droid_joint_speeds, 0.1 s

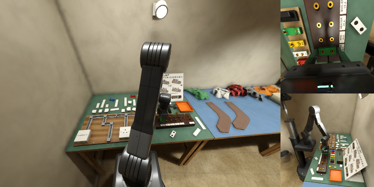R joints 23 38 106 0 36 66, 401 -217 54, 0 0 -100, -100 -2 0, 66. Torso joints 469. Base. Camera -82 -7 704, 79 -6 -61, -7 -100 0

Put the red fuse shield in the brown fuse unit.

[-0.01, -0.24, -0.06, 0.00, 0.30, 0.01, 0.40, -0.001, 0.000, 0.000, 0.00]
